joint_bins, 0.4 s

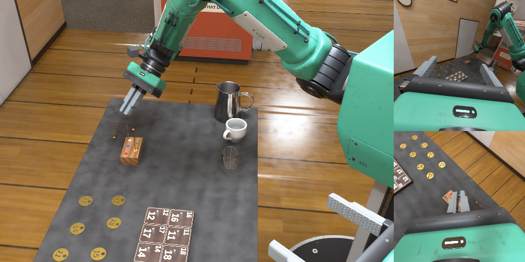R joints 137 19 111 120 102 68 -149, 388 -644 143, 70 -5 -71, 6 -99 13, 6. L joints 63 16 -21 92 -72 75 -34, 611 24 406, -7 -100 -7, -100 7 -3, 110. Torso joints 537. Camera 966 166 830, -57 -54 -61, -69 72 1

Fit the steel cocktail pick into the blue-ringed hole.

128 125 136 130 134 122 127 13 128 128 128 128 128 128 128 255 128
